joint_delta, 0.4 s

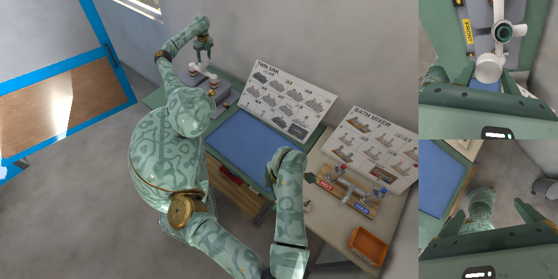R joints 129 48 -88 120 -103 125 -148, 365 -189 381, 0 0 -100, 0 -100 0, 110. L joints 83 113 -59 80 146 -136 135, 207 700 324, 1 -2 -100, 92 40 0, 57. Torso joints 307. Base. Camera 141 -413 1067, 4 56 -83, 99 -10 -3

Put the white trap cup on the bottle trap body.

R499501500501500499500500 L450416571267408491546491 B500500500
